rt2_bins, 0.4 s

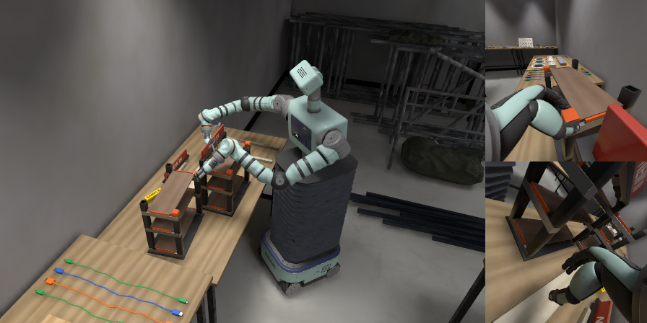R 472 -368 145, 0 0 -100, 38 92 0, 42, tips 12 12 105, 18 67 106, 4 66 106. L 661 -30 279, 56 -44 -70, -63 -78 -1, 21, tips 13 -23 104, 18 -56 105, 4 -56 105. Base. Camera 1064 1279 1336, -36 -73 -59, -90 43 1

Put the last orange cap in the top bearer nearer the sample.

0 156 117 124 128 127 52 155 128 128 128 128 127 128 128 127 128 128 128 128 128 128 128 170 128 136 130 128 122 129 128 123 129 128 128 128
